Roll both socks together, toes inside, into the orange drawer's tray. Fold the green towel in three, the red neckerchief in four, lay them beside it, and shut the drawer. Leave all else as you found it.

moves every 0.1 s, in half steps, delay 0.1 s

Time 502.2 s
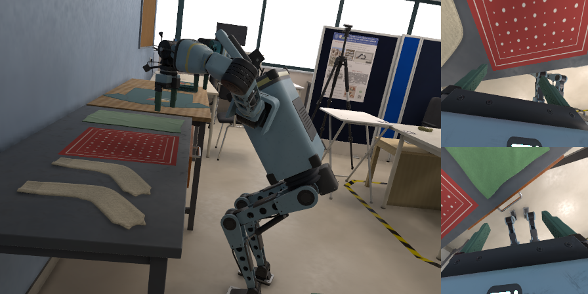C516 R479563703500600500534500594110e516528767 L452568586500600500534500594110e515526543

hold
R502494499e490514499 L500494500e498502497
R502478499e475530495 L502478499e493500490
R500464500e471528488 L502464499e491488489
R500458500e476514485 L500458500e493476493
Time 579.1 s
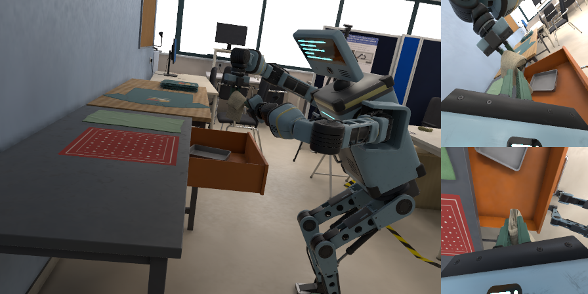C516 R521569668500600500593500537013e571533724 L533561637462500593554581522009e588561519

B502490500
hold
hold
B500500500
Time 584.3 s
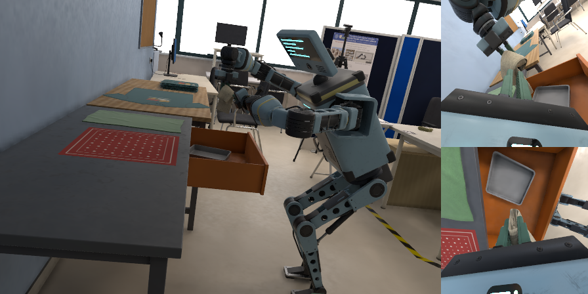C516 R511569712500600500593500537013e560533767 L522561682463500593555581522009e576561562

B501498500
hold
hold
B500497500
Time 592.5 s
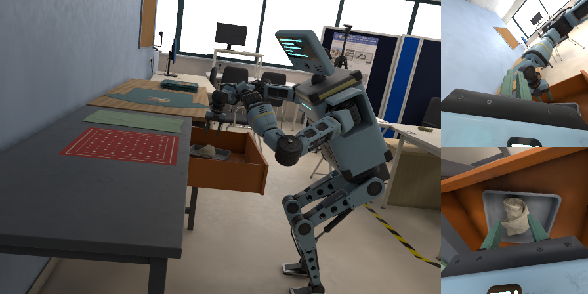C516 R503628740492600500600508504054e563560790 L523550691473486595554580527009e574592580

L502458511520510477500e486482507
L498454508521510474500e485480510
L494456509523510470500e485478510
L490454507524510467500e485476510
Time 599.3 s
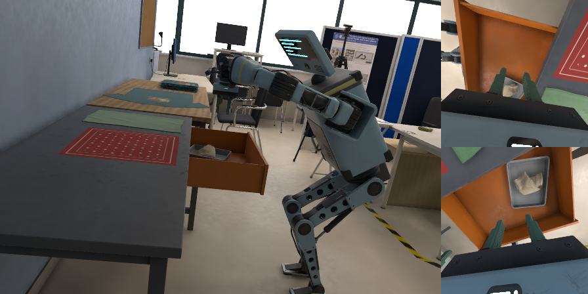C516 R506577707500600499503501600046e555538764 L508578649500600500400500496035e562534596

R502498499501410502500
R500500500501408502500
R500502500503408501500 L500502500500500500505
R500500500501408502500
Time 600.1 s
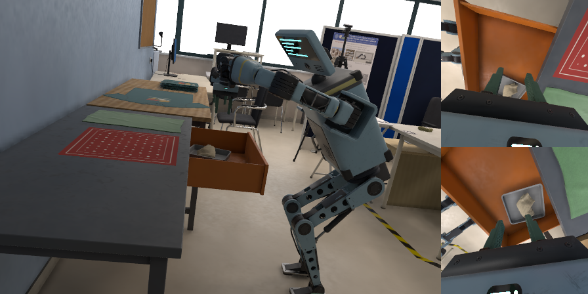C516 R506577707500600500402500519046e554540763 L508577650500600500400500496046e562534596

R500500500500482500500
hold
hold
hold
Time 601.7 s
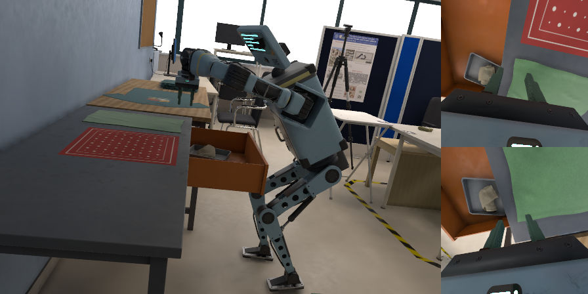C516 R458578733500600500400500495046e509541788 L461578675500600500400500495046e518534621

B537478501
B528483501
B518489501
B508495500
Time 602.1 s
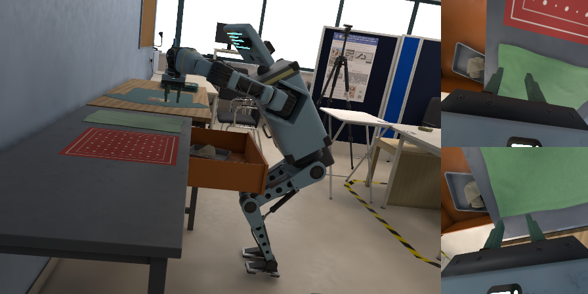C516 R442578741501600500400501495046e491541797 L445578683500600500400500495046e501534630

hold
hold
L502500499
hold
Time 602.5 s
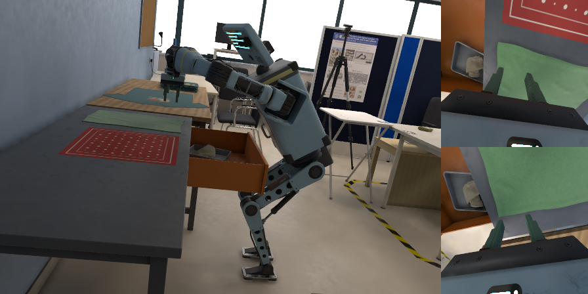C516 R442577741500600500400500495046e489541798 L445577684500600500400500495046e499534631

hold
hold
hold
R474530501 L472528502
R446560502 L443556505500502500500
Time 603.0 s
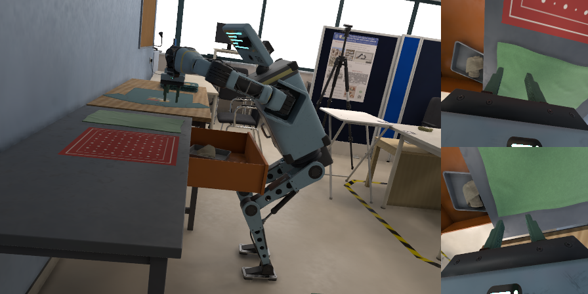C516 R442577741500600500400500495046e489541798 L445578684500600500400500495046e499534631

R436576505500502500500 L432572507
R439574502 L436570505
R445574501 L440570504500502500500
R451576502501502502500 L445572503
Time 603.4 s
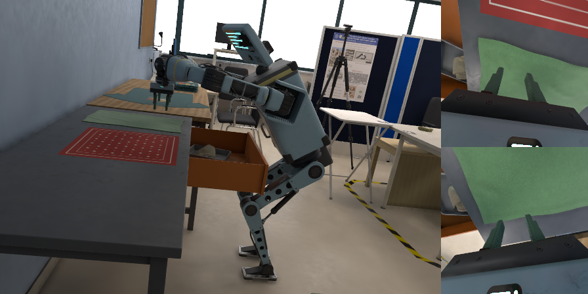C516 R430592742501600499400501496046e487548791 L432591685501600500400501496046e494542641

R456582503 L452582503
R465582502 L463582503499502503500
R481560501 L479560502
R493536500e500512493 L494536502
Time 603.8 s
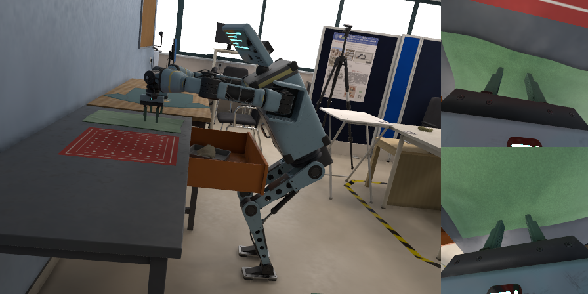C516 R421609742501600500400501497046e486557782 L421608685501600500400501497046e492553654

R497522499 L500522500
R500520500 L500520500
R500514500 L500516500
hold
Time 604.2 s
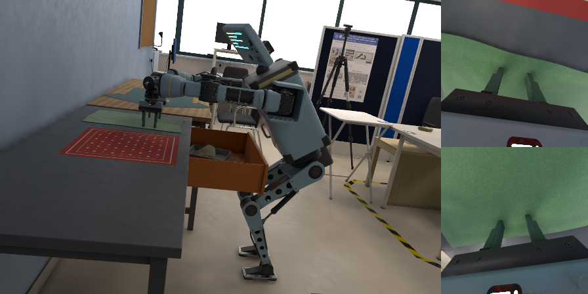C516 R420615742500600500400500497045e486559781 L421613685499600500400499498046e492556656

hold
R500512500500500500490 L500516500502500499490
R498512501500500500490 L499514503502500499490
R499510503500500500490 L499514503499500498490
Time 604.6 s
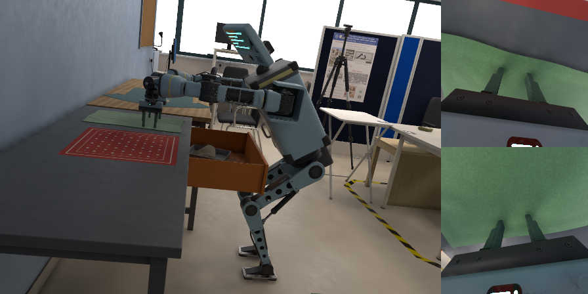C516 R420615742500600500400500497042e486559781 L421613685499600500400499498041e492557656

R498510504500500500490 L498512504499500498490
R498510504500500500490 L498512504500500500490
R498510504500500500490 L499512503500500500490
R498510504502500499490 L501512502501500497490
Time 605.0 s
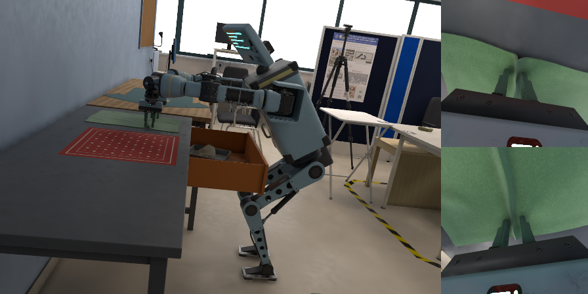C516 R420615742500600499400500497023e486559781 L421613686499600500400499498024e492557656

R497510502502500499492 L501512502501500497491
R497510502500502500493 L501512502499500498493
L501512502499500498495
R499510503500500500500
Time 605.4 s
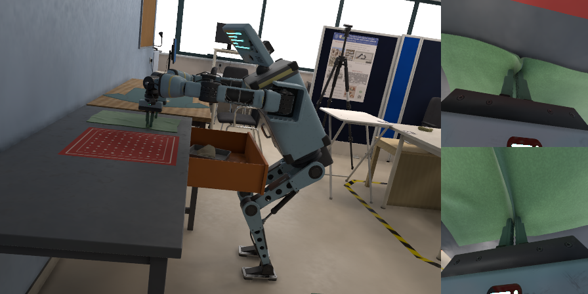C516 R420615743500600500400500497006e486559781 L420613686499600500400499497008e492557657

hold
hold
R498510501502500499490
L500512500500500500490
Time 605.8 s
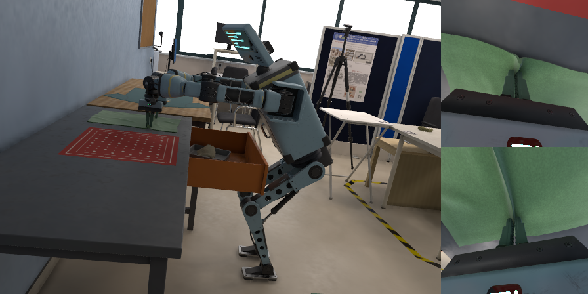C516 R420615743500600499400500497006e486559782 L420613686499600500400499497005e492557657

hold
L501512502501500497500
hold
hold
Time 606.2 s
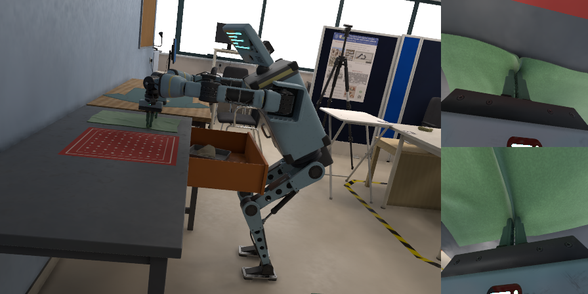C516 R420615743500600500400500497004e486559781 L420613686499600500400499497004e492557657

R503478501 L504480502e499480498
R506446498500498500500 L508448504499498498500
R512418497 L511418502
R521410498 L518408502
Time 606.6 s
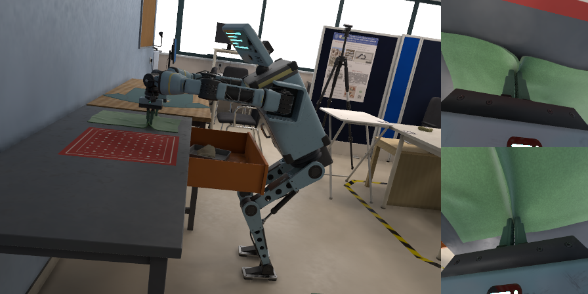C516 R420610742500600500400500496004e486556782 L421608686500600500400500497004e492553656

R529408500499502498500 L524406500500502500500
R539412500499504498500e508450533 L530412502500504500500e513446469
R546416500501506497500 L535416498500506500500
R555420499501506497500 L542420498500506500500
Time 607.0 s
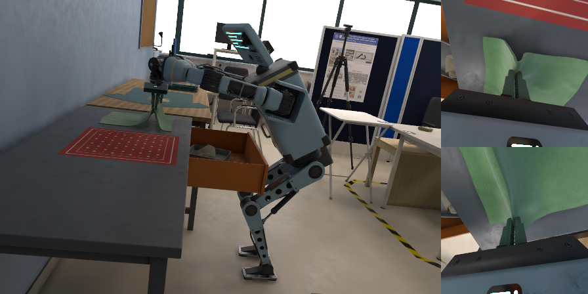C516 R426590742500600500400500497004e487546788 L426588687500600500400500498004e493542650

R562428499499508498500 L545428499500508500500
R567430499500510500500 L549430498499510498500
R570436501500510500500e520452537 L555436499501510497500e520460465
R577440499499510498500e522446536 L555440499502510499500
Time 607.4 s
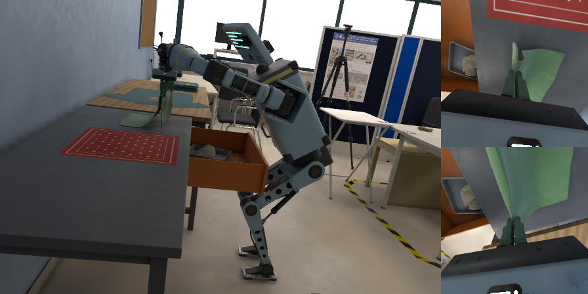C516 R439573742499600500400499504004e489539796 L436571687499600500400499504004e496533642

R581444499499512498500e523452535 L558446500500510500500
R583450498501512497500e528448532 L560450500499512498500
R584456496499512496500 L564454498499512498500
R582460496498512497500 L560460500500512500500
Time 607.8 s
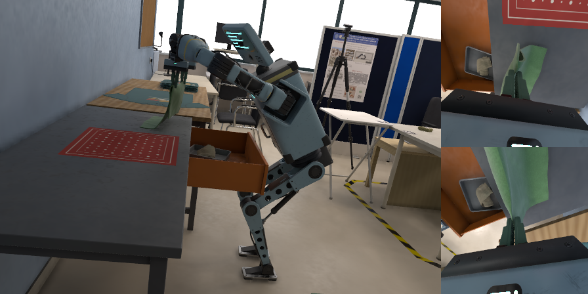C516 R456561742499600500401499512004e495527805 L449559687500600500401500512004e501525635

R549476498499508498500 L536478500
R517494501
L498502501
L498502501
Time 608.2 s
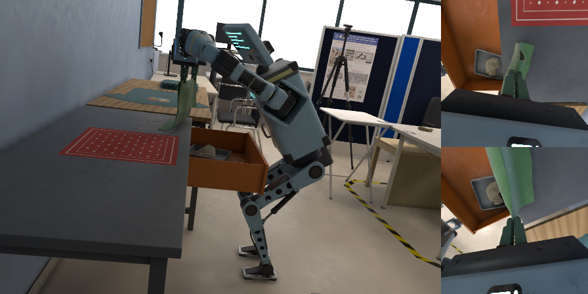C516 R468556742500600500401500517004e498524808 L458553687499600500401499517004e504522630

L500500500500502500500
hold
hold
L500500500
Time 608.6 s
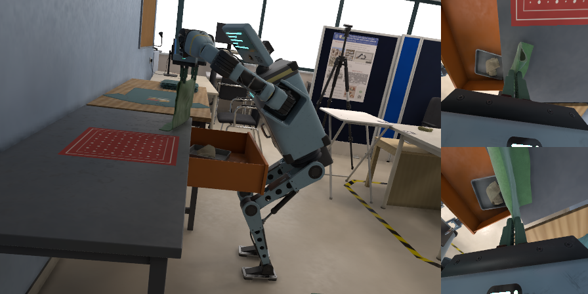C516 R468556742500600500401500517004e498524808 L457554687500600500402500517004e504522631

hold
hold
hold
hold
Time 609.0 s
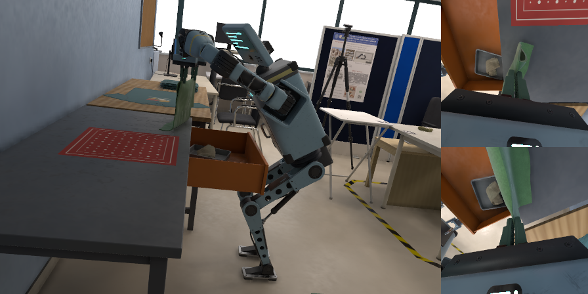C516 R468556742500600500401500517004e498524808 L457554687500600500402500517004e504522631

hold
hold
hold
hold
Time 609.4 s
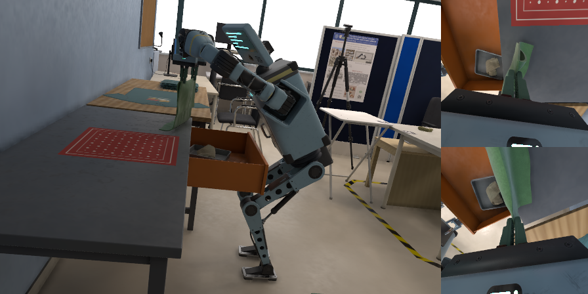C516 R468556742500600500401500517004e498524808 L457554687500600500402500517004e504522630

hold
hold
hold
hold
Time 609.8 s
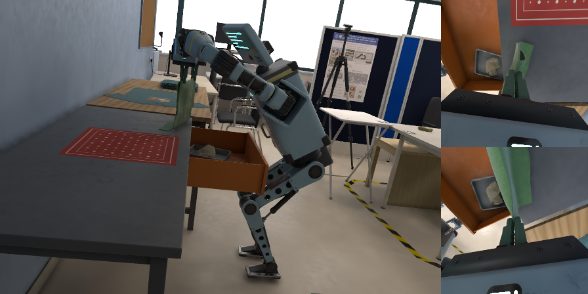C516 R468556742500600500401500517004e498524808 L457554687500600500402500517004e504522630

B497501500
B488504500
R502498499 B476509500
B463514499
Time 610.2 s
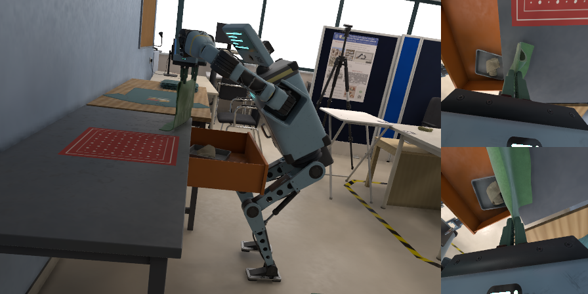C516 R469556741500600500401500517004e500524807 L458554686500600500402500517004e506522630

B453518499
B448521499
B445522499
B445521499
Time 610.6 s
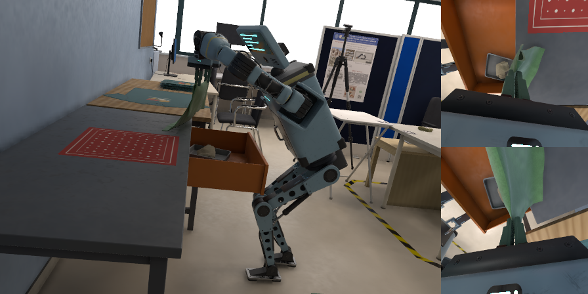C516 R489556735500600500402500517004e519524801 L479553680500600500402500518004e525522624

B450519499
B458516499
B469512499
B481507500
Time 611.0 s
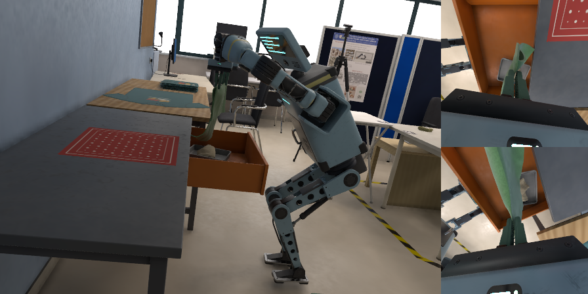C516 R512555727500600500402500518004e542524794 L502553673499600500402499518004e547522616

hold
hold
hold
hold
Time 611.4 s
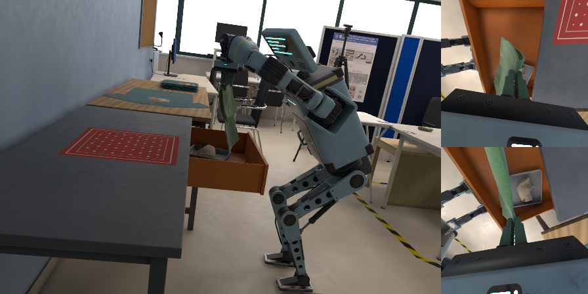C516 R516556726500600500402500518004e547524792 L506554671500600500402500518004e552522615

hold
hold
hold
hold
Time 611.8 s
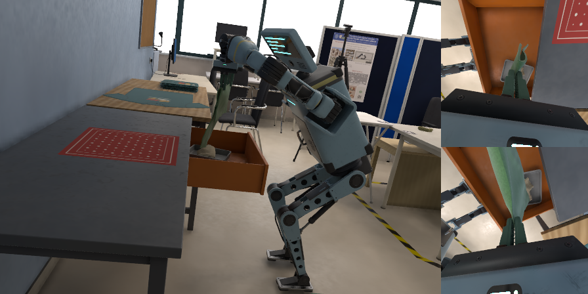C516 R516556726500600500402500518004e547524792 L506553671500600500402500518004e552522615

hold
hold
hold
hold
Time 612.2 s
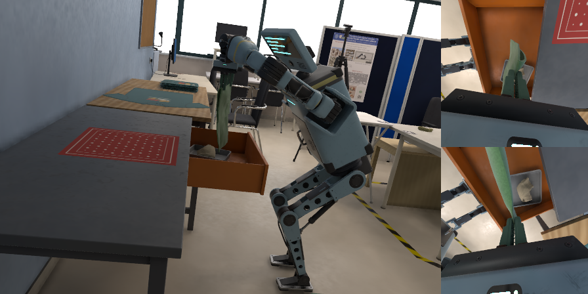C516 R516556726500600500402500518004e547524792 L506554671500600500402500518004e552522615

hold
hold
hold
hold
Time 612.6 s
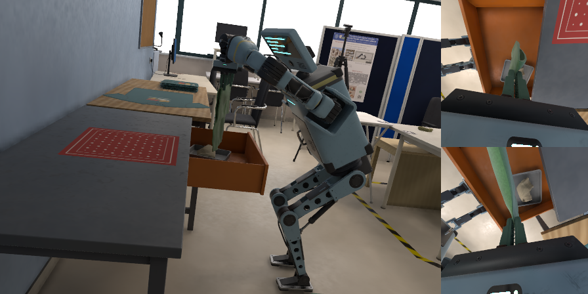C516 R516556726500600500402500518004e547524792 L506554671500600500402500518004e552522615

hold
hold
hold
hold
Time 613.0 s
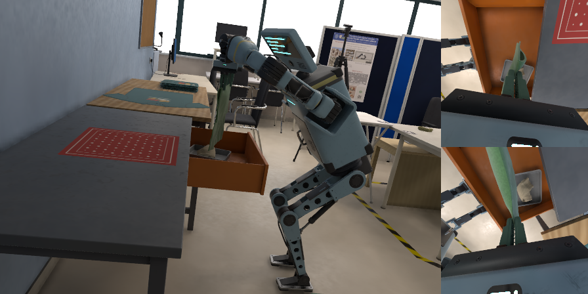C516 R516556726500600500402500518004e547524792 L506554671500600500402500518004e552522615

hold
hold
hold
hold
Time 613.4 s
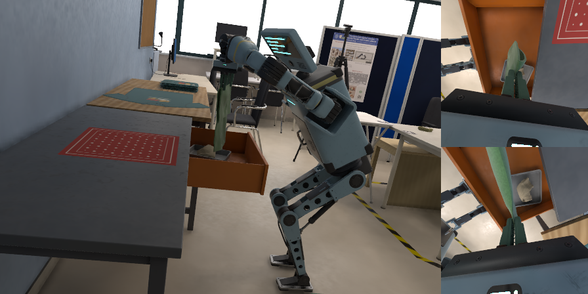C516 R516556726500600500402500518004e547524792 L506554671500600500402500518004e552522615

hold
hold
hold
hold
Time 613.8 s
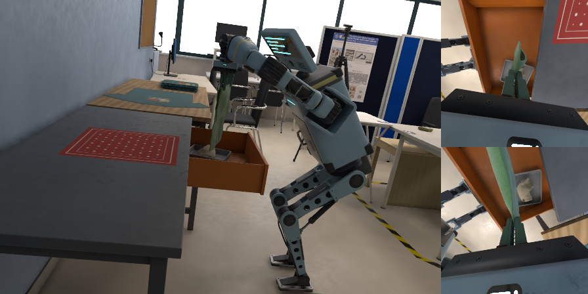C516 R516556726500600500402500518004e547524792 L506554671500600500402500518004e552522615

hold
hold
hold
hold
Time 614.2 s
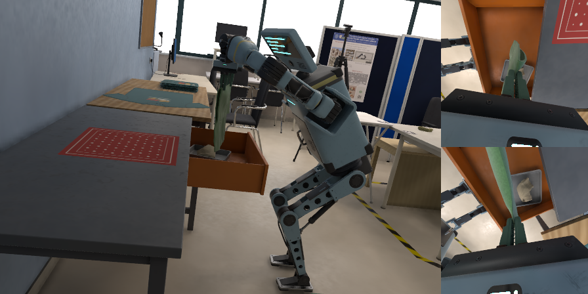C516 R516556726500600500402500518004e547524792 L506554671500600500402500518004e552522615

hold
hold
hold
hold
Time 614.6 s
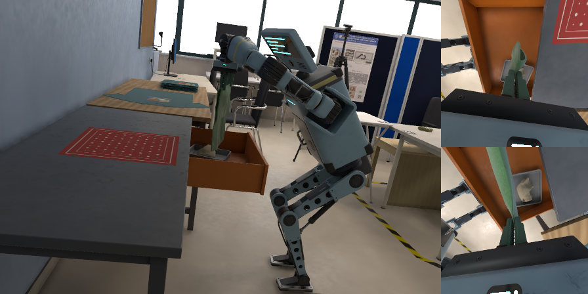C516 R516556726500600500402500518004e547524792 L506554671500600500402500518004e552522615

hold
hold
R503500501500504500500 L498500501500504500500
R517500496500516500500 L488500503500516500500
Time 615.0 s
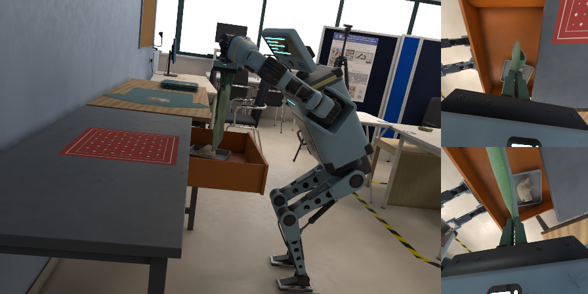C516 R516556726500600500402500518004e547524792 L506554671500600500402500518004e552522615

R532500493499530498500 L478500507500530500500
R537500490499536498500 L476502511500536500500
R535500488501538497500 L476500514500536500500
R534500487501536497500 L476500514500536500500
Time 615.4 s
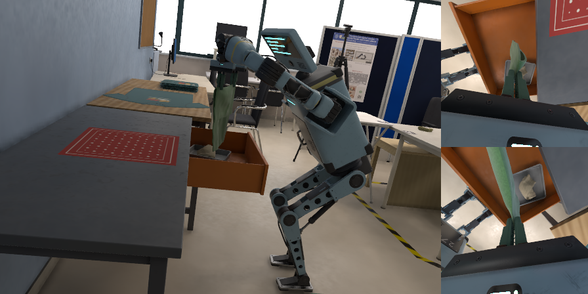C516 R522556725500600500407500536004e548522793 L502554673500600500407500536004e550524618

R535502484500536500500e509482499 L477502516500538500500
R534502482500538500500e509480496 L479504519500538500500
R533502480499538498500e507482493 L480502521498536501500
R530504477499536498500 L480502521498536501500
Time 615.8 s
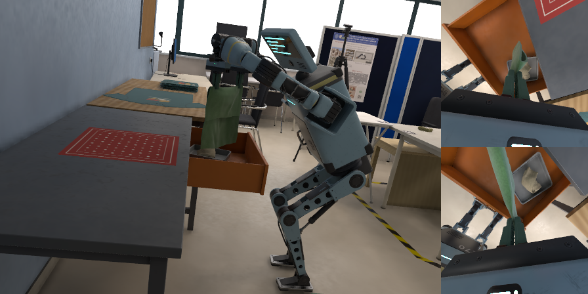C516 R529556721500600500420500560004e550519792 L497554676501600500420500560004e548525625

R528504477500536500500 L482504524500538500500
R528504474500538500500 L485506524500538500500
R525504473499538498500 L486506526501536502500
R523506473499536498500 L487506528501536502500
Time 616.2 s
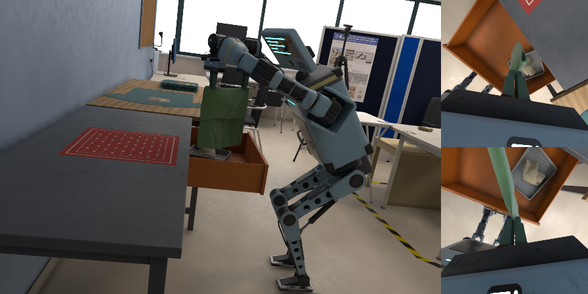C516 R536557716500600500440500580004e550515790 L493555681501600500440501580004e546526633

R522508471499536498500 L490506528500538500500
R520510469500536500500e491502472 L493508529500538500500
R518512469500536500500e488506472 L496512529500536500500
R515516466499538498500e488508472 L496516529500536500500
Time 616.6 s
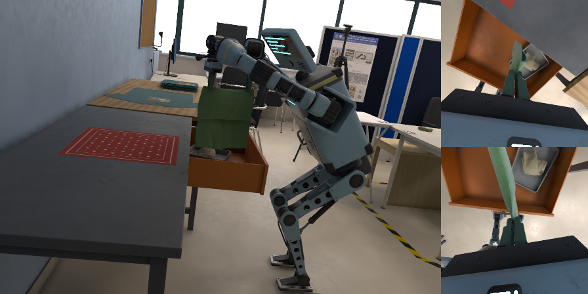C516 R540559710500600500464500593004e550514785 L491556687500600500465500594004e545527640

R513520465499538498500e486512468 L498522530500536500500
R510540464499532498500e484516470 L500540522500532500500
R505560465500526500500e485518474 L502558511501526502500
R504572466500514500500e483524471 L502572492501514502500e490530461
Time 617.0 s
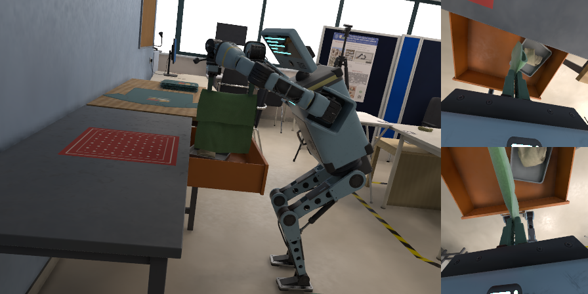C516 R543564702500600500490500600004e547516778 L490562694500600500490500600004e545530645

R502576467e481530472 L502576474
R500570464 L502570463
R501562458 L503560457
R502560453 L502558453
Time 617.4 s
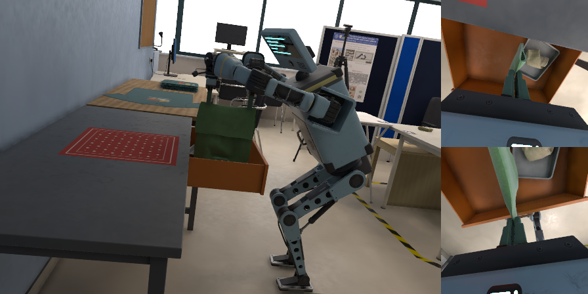C516 R544580694500600500496500600004e543522771 L491578689499600500496500600004e543537634

R503556450498502501500 L503556450
R500554447 L502554448499502498500
R502552446496500501500 L502550446497502499500
R503550443e498522451 L503550443496500501500
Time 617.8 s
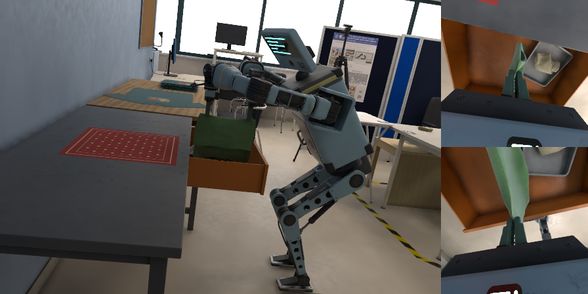C516 R544593684500600500497500600004e540529760 L491590678500600499496501600004e543545622

R503550443494500499500 L503550443494500499500
R502552446493500500500 L501552444493500500500e508516466
R502556448491502501500 L502556448493500500500
R502560456491502501500 L503560457492502498500
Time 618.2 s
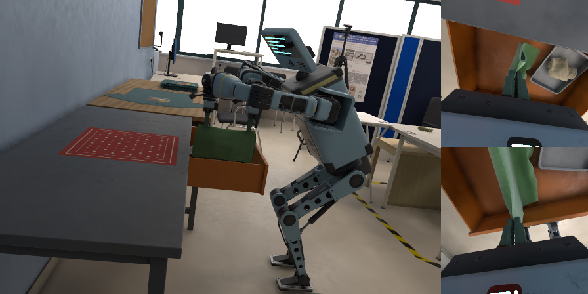C516 R545604671501600496496504600004e540535749 L492602666500600495496504600004e545550613

R502564467490500499500 L502566467490502499500
R499566488490500499500 L499568488491500501500
R498566508490500499500e491530518 L498566508491500501500
R498562523488500501500 L500562524490500499500
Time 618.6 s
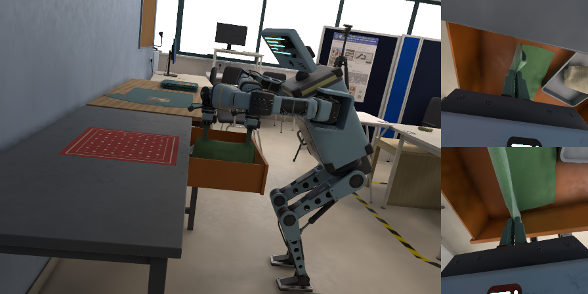C516 R545618664500599490497510599004e539545744 L492616659500599489496511599004e545556610

R498556530490500499500 L500556532490500499500
R496550534490500499500 L501550533491500501500e487520545
R496548534490500499500 L501548533491500501500e490518546
R497544536493500500500 L498542533493502500500e491520547
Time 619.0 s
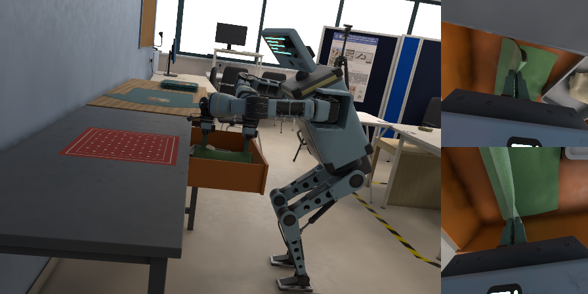C516 R545631670501598482496518598004e536551752 L492629665501598482496518598004e543562619

R498542537493500500500 L500542536493502500500
R498538537493500500500 L500540539493500500500
R497534538493500500500 L498534540493500500500
R497530538493500500500 L500530539493500500500
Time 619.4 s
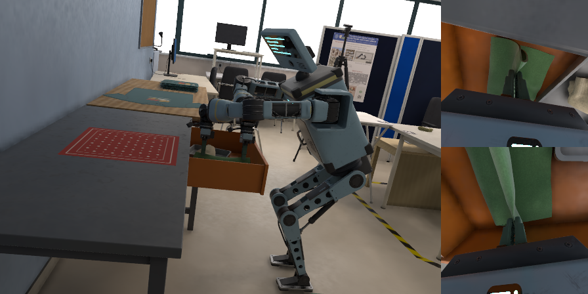C516 R545640678501597477497523597004e535556761 L491638673501597477497523597004e541567630

R498528540493500500500e500512543 L500526539493500500500
R497524543494500499500 L499522542493500500500
R497518545494500499500 L498518544
R498512547496500501500 L500514546496500501500
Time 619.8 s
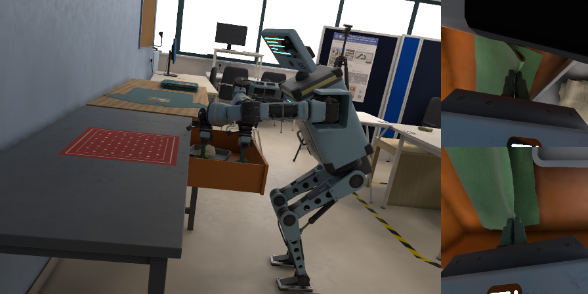C516 R544646687501596472497528596004e535559771 L491644682501596472497528596004e541571643

R497508545496500501500 L498510544496500501500
R499504527 L500502529
R499502510
hold
